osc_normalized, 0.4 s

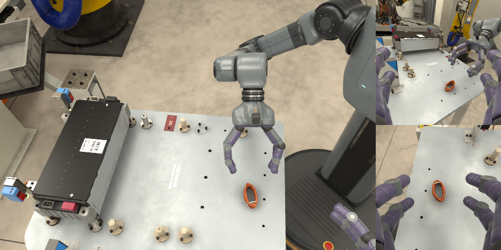R 512 -90 124, 45 57 -69, 79 -62 0, 89, tips 22 -54 176, 22 54 176, -22 54 176, -22 -55 176. L 594 162 249, 17 -98 -7, -98 -18 13, 151, tips 22 88 176, 22 -88 176, -22 -88 176, -22 88 176. Camera 845 179 897, -29 -52 -81, -81 58 -8

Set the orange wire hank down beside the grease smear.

[-0.069, -0.089, 0.153, 0.000, 0.000, 0.000, -0.18, 0.000, 0.000, 0.000, 0.000, 0.000, 0.000, 0.000, 0.000, 0.000, 0.000, 0.000, 0.000, 0.000, 0.000, 0.000, 0.000, 0.000, 0.000, -1.00, 0.000, 0.000, 0.000, 0.000, 0.000, 0.000, 0.000, 0.000, 0.000, 0.000, 0.000, 0.000]
